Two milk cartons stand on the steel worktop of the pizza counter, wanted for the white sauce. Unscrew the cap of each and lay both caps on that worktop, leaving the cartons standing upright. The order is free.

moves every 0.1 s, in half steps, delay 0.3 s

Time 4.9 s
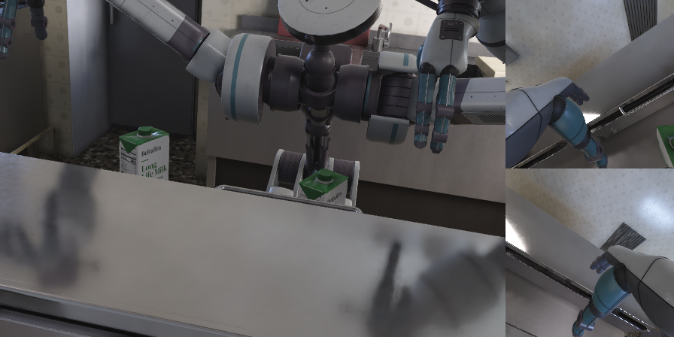C525 R402575524500600500480500402119t521486652i530630654m506630655e398559657 L576585483501600500520500598119t521514652i530370654m506370654e674587545

hold
R508512503501496497500t500503501i500497501m500496500 L486502507500506500500t500497501i500503501m500504500
R520532503503490489500t500507501i500493501m500493500 L466506517500516500500t500493501i500507501m500507500
R525548505506482481500t500510501i500490501m500490500 L440514531500526500500t500490501i500510501m500510500
R528556506506478477500t500511501i500489500m500489500 L418520542500532500500t500489500i500511500m500511500e476504481
R531560507507476474500t500503500i500499500m500499500 L408522548500536500500t500490500i500510500m500511500e467502476
R533558508509474473500t500508501i500496501m500497500 L406520553500540500500t500490500i500510500m500511500e462500475
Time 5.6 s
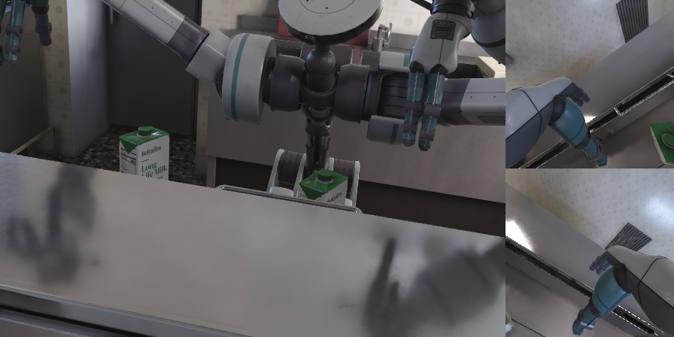C525 R405579525505600502485503401113t521491653i530624655m506625654e397561657 L571586485501600500527500596113t522509653i530376655m506375654e673588544

R535560507508472471500t500501500i500499500m500498500 L408520552501540502500t500489500i500510500m500511500e461506473
R536558504508474471500t500504500m500495500 L407522551501538502500t500488500i500511500m500511500e455508469
R533560503508474471500i500499499m500496500 L406522549503538501500t500488500i500511500m500512500e449508468
R533560503508474471500t500499500i500501500m500499500 L405520551503538501500t500489500i500511500m500512500e444510466
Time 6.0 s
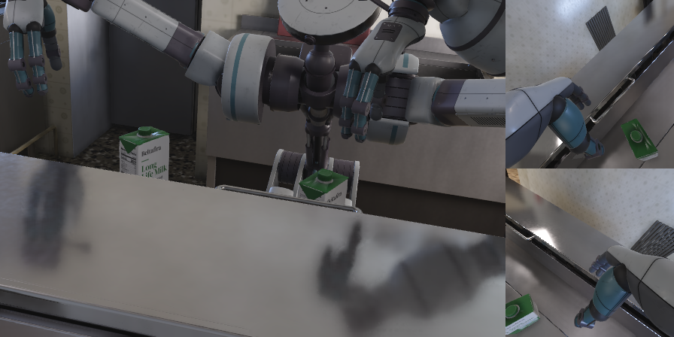C525 R414593527524596511508509401096t521501654i530616655m506618654e391573654 L549591497501600499556500583084t522494653i530391655m506390654e664588538

R534560505509474473500t500510501i500494501m500496500 L407522551501538502500t500490500i500511500m500512500e442512467
R534560505509474473500t500500499i500499500m500499500 L407522551501538502500t500491500i500505500m500505500e439510469
R536560504508474471500t500503500i500498500m500498500 L407522551501540502500t500498500i500505500m500505500e432508470
R536562504508474471500t500508500i500494500m500496500 L407522551501540502500t500498500i500503500e428512470
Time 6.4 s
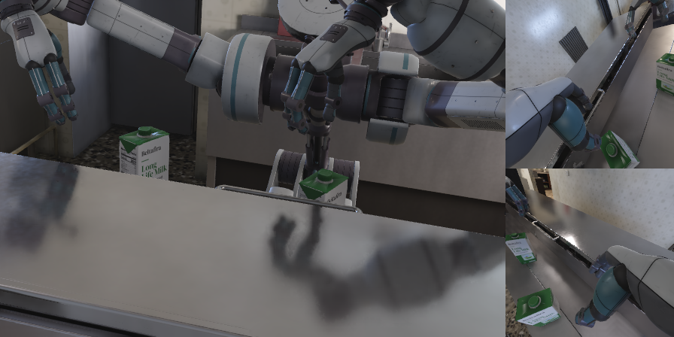C525 R421604528538590521526511404094t522501654i530616655m506615654e388579651 L531595507501600500574499567059t522482653i530403655m506403655e655590532

R534562505508474471500t500498500i500500499m500501500 L407520551501538502500t500502500i500501500m500501500e424516470
R536562504509474473500m500501500 L407522551501538502500t500495499i500504499m500501499e423516473
R536558504509474473500 L406522549501538502500t500499500i500501500m500501500e417514475
R533554503510474472500i500502500 L407522551501538502500t500499500i500502500m500501500e412516478
